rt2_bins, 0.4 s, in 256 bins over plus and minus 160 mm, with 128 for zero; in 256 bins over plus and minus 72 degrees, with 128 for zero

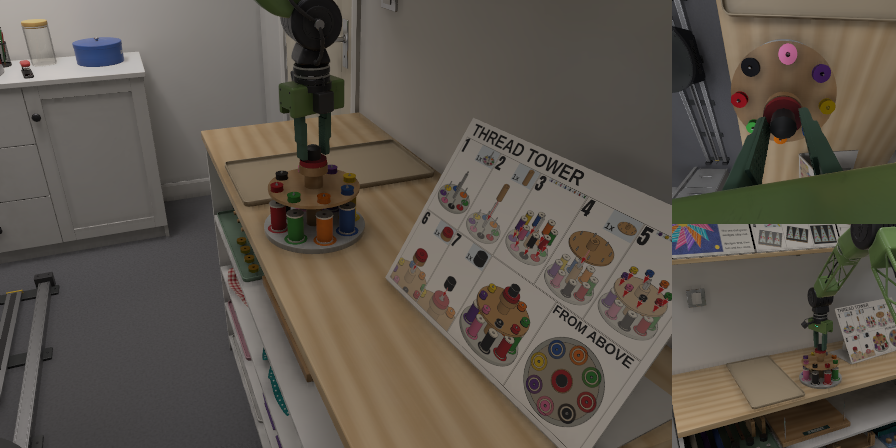R 876 -73 974, 0 0 -100, 97 24 0, 38. Base. Camera 535 -995 1369, 34 81 -48, 92 -39 0

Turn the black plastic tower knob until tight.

0 128 128 128 128 128 190 161 128 128 128
